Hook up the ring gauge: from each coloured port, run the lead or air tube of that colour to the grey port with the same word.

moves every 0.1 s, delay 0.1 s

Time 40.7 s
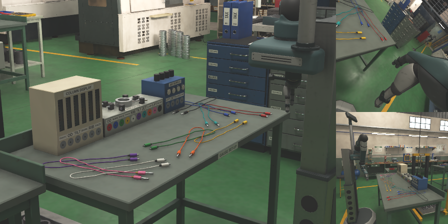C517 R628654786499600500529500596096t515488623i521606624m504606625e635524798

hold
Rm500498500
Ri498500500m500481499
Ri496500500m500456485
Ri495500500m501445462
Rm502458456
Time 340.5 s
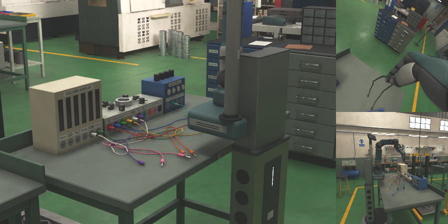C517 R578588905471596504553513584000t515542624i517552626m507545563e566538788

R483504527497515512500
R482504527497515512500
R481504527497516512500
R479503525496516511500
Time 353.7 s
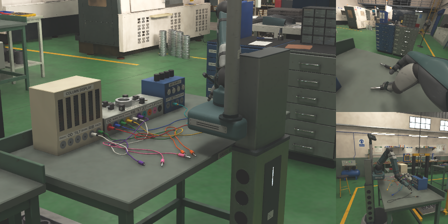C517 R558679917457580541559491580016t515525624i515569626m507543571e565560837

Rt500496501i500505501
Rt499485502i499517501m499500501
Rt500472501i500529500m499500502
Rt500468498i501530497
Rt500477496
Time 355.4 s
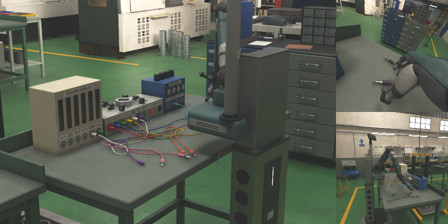C517 R555683918462590522549499587033t516513613i516579611m506543574e564560837

Rt501511495i501490498
Rt501509498i501494499
Rt500503499i500496500
Ri500498500
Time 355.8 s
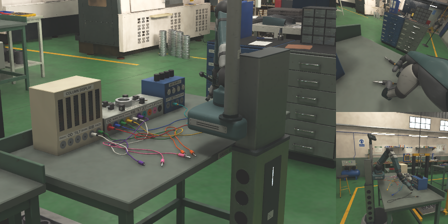C517 R555683918462590522549499587017t517524606i517569607m506543574e564560837

Rt500499500i500499500
Rt500503500
Rt500501500i500498499
Ri500499500
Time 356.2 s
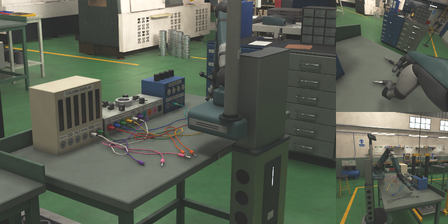C517 R555683918462590522549499587016t517525606i517568608m506543574e564560837

Rt500501500i500498500
R501508501t501500500i500499500
R501518503499500500500t501501500i500501500
R500523504i500501500
R500522504t500501500
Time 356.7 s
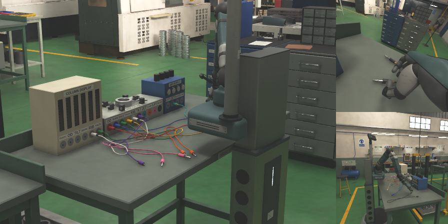C517 R555686918462590522550500587014t517525606i517567608m506543574e564562839

R500520501
R501517500
R500511500
hold
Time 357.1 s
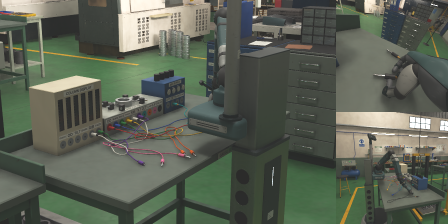C517 R555695919462590521550500587014t517526606i517567608m506543574e564569845

R500503500
hold
Rt499502501i500498501
Rt499504501i500496501
hold
Rt499504500i500495500
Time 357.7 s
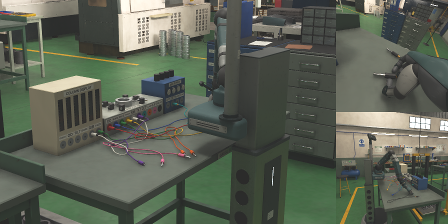C517 R555695919462590522550500587012t518528606i518566608m506543574e564569845

Ri500495500
Ri500495500
Rt499497500i500495500
Ri500495501
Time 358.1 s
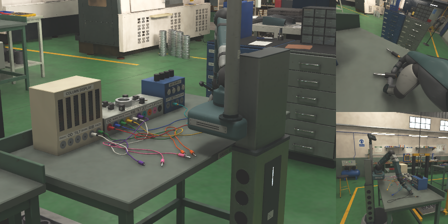C517 R556695919462590522550500587006t518531606i518561607m506543574e564569845

hold
Ri500496501
Ri501495500
Rt500499501
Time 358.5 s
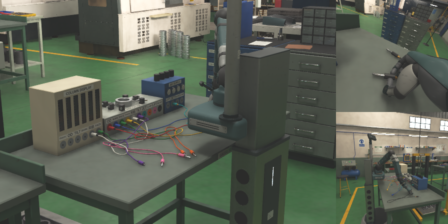C517 R556695919462590522550500587006t518529606i519557608m506543574e564569846

Rt500506499i501495497
Rt501516494i502488491m500500498
Rt502524488i504481485m501500497
Rt502522487i504480484
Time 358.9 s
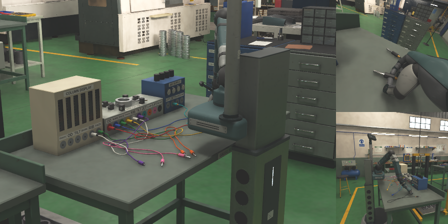C517 R555696919462590521550500587002t518531606i519554607m506543573e564569845

Rt502523486i505477483m500500497
Rm500500497
R501503500m500500497
Rm500500497
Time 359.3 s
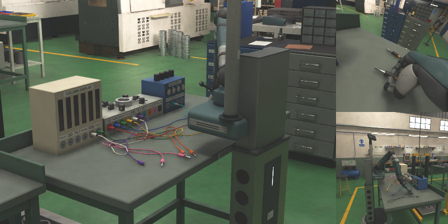C517 R555695919462590522549500587000t519534606i519555607m506543569e564569845

hold
Rt501522485m500500497
hold
R500502500
R500493500m500501498
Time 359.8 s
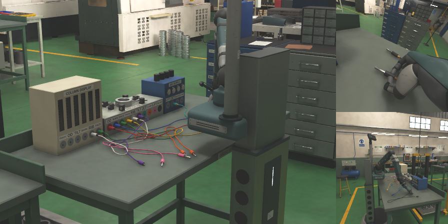C517 R556695919462590522549500587000t519534606i519555608m507543565e564569846

R499480500
R495467497499501502500t501519487i505478484
R490461493497501503500t500515490i504481488m500501498
R481469487493501504500t499511492i503484490m500501498
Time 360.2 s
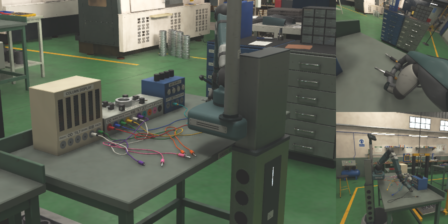C517 R555686918461590521550502586000t519534606i519555608m507544563e564563840

R471482480489501506500t499509494i503487492
R465492475487502507500t499510493i503486491
R463498472486503507500t500513491i504483489m500500501
R465504474486503506500t500515490i504481487
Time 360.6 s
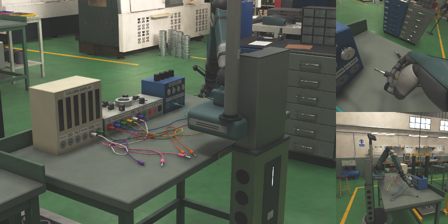C517 R542678909454588508552520583001t518534607i519555608m507545561e560555831

R467510480488502504500t501518488i505479485
R472516491491501503500
R479520503495501502500t500514491i504482488m500500499
R483518509t499510493i503486491m500501499
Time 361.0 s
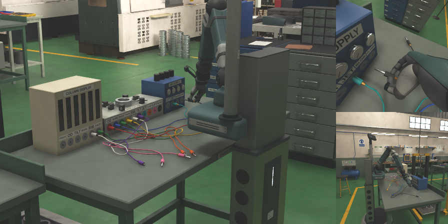C517 R530683902449586496553535577001t518534606i519555608m507545562e554555830

R484511510499500501500t500509494i503487492
R489504506
hold
R500500500500500500500t499509494m500499501
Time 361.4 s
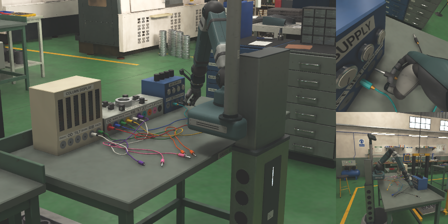C517 R524687905448585495553537577002t518534607i519555608m507546561e550560835

hold
hold
R499500501500502501500
R498499502500505503500
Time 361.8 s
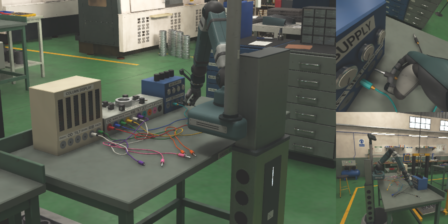C517 R524687905448585495553537576001t518534607i519555608m507545562e550560836

R497499503
R496500503500502501500
R495500504500501501500
R494500504
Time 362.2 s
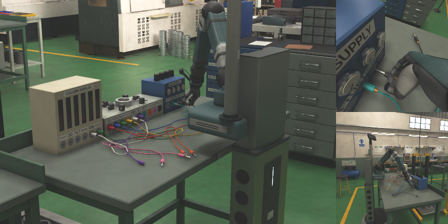C517 R522687906445583497555539574001t518534607i519555608m507545562e550561836

R496500503
hold
hold
R496499503498501500500
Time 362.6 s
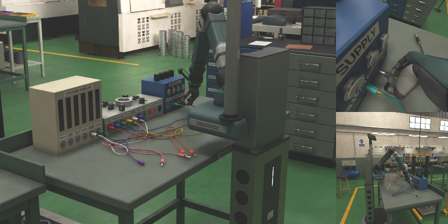C517 R521687907445583497555539574001t518534607i519555608m507545562e549561836

R491499506496502501500
R490500506497502501500
R491500506t501512492i504484490
R492500506t502514491i504482488
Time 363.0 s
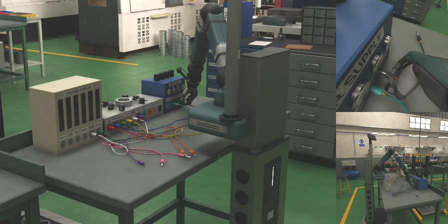C517 R519687909443582496557542571001t517534606i519555608m507545562e548562837

Rt502516489i504480486
Rt503519488i505478485
Rt503521486i505477483
Rt502517489i504481487
R499500502t501506497i502492497
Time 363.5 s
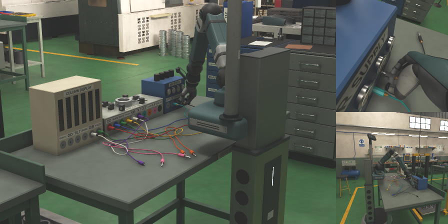C517 R518687909443582496557543570001t517534606i519556608m507545562e548563837

R500500500t500498500i500501500
R500501500t500496500i500503500
R501501500t499494500i499504499
R504501498t500494501i499507499m500499505
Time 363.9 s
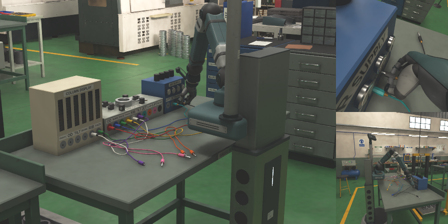C517 R518687909443582496557542571005t517532606i519558609m507545562e548562837

R508500495t501498500m500498507
R509500494501500500500t501502500i499503500m500499509
R508501494
R505501496500500500500i500499500m500500505
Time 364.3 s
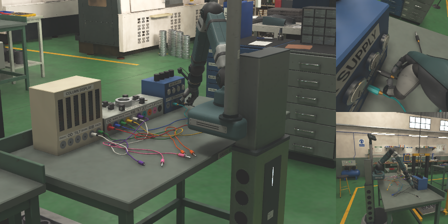C517 R521687907444583497557541571009t517529607i518564608m507543570e549562837

hold
R500500500
hold
Rt500504500i500495500
hold
Ri501495500
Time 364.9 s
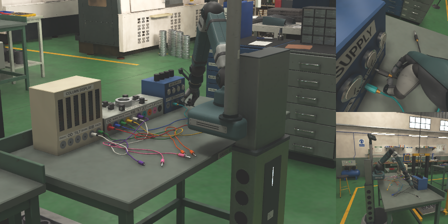C517 R522688907444583497557541571007t517531606i518562608m507543574e549561836

Rt500502500i500496500
Rt500502500i500497500
Rt500502500i500498500
Rt500500499i500497499
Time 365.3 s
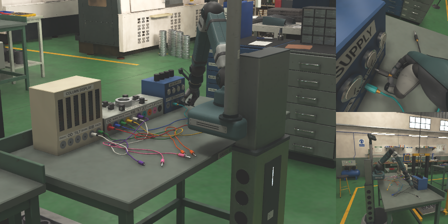C517 R522688907444583497557541571000t517535607i518557608m507543574e549561836

Rt501506496i502492496m500501498
Rt502512493i503488493m500500497
Ri502490494m500500497
Rt501506498i501495498m500500497
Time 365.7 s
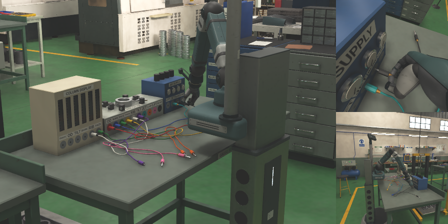C517 R522688907444583497557541571000t518537605i519552606m507543572e549561836

Ri501496498m500500497
Rt500504498m500500497
R497500502t500504499i500497499m500500497
R494500504t500503499m500500497
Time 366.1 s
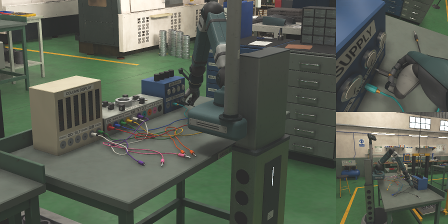C517 R522688907444583497557541571000t518537606i519553607m507543568e549561836

R492500505t501502499i500498499m500500497
R490500507t501502500m500501499
R489500507499500500500t502501500i500498499m500501501
R489500507t502502500m500500503
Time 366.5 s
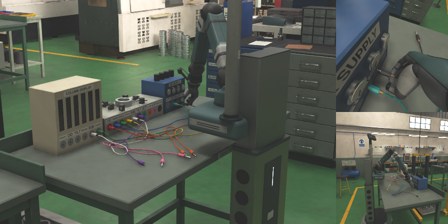C517 R520688907443582496557542570000t516536606i519554607m507544565e549562837

R490500508t503504499i501495499m500500502
Rt505506499i502492497m500500499
Rt506506498i502490495m500500497
hold
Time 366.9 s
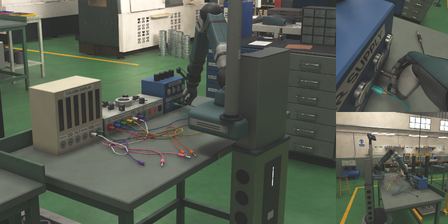C517 R519687908443582496557543570000t512537605i519556609m507544567e548563837

R496501505t505505499i501493496
R499500502t502501500i501497499m500500501
R501500500t500499501i500501501m500500502
R501500500t500496501i500503500
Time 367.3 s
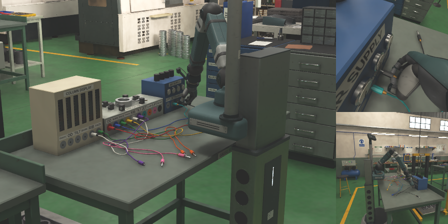C517 R519687908443582496557543570000t512537604i519557609m507544565e548562837

R501501500t500494502i500505500
R501501500t503491502i499508499m500500504
R501500500500500500500t505493501i499507498m500500505
Rt505499501i499503499m499500506
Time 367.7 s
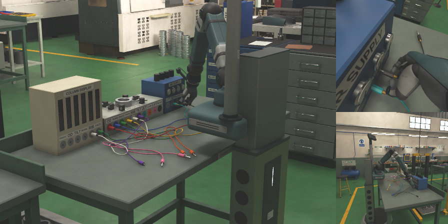C517 R519688908444582496557543570010t513529606i519564609m507544569e548562837

R502500500
R506500498502499499500t502502500m500500503
R509500495503498499500i500499500
R506500495502498499500m500500501
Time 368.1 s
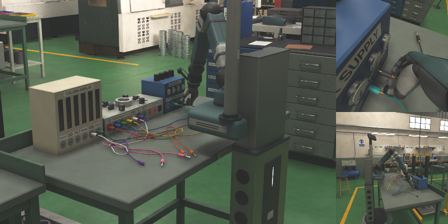C517 R521687907444583497556541572010t517529607i518566608m506544574e549562837

R502500498
hold
hold
R500499500
Rt500503499i500497499m500500499
